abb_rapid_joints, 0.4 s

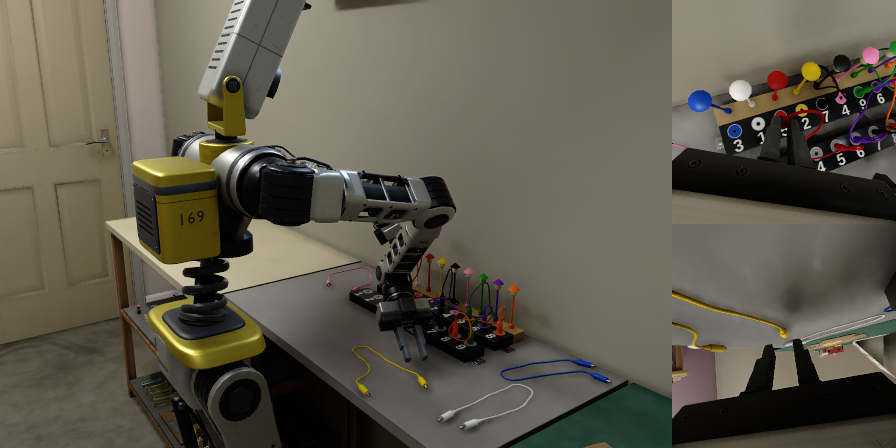R joints 82 5 -136 80 97 -98 6, 346 -208 43, -29 -76 -58, 93 -36 0, 25. L joints 77 31 -94 86 62 -53 36, 573 87 126, 45 -24 -86, -47 -88 0, 10. Torso joints 473. Base. Camera -415 -1078 643, 53 81 -27, 84 -55 -1
T_ROB_R: MoveAbsJ [82.5,5.4,-135.6,79.5,96.9,-97.7,5.7], vmax, fine, tool0;
T_ROB_R: g_MoveTo 24.6;
T_ROB_L: MoveAbsJ [77.2,31.3,-94.2,86.2,62.0,-52.6,35.7], vmax, fine, tool0;
T_ROB_L: g_MoveTo 9.8;
Set_torso [472.8];
Set_base [0.0,0.0,0.0];

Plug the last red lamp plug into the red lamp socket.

T_ROB_R: MoveAbsJ [82.4,5.4,-135.7,79.4,96.9,-97.7,5.5], vmax, fine, tool0;
T_ROB_L: MoveAbsJ [69.5,30.0,-95.4,85.1,40.6,-43.9,53.3], vmax, fine, tool0;
T_ROB_L: g_MoveTo 0.0;
Set_torso [473.7];
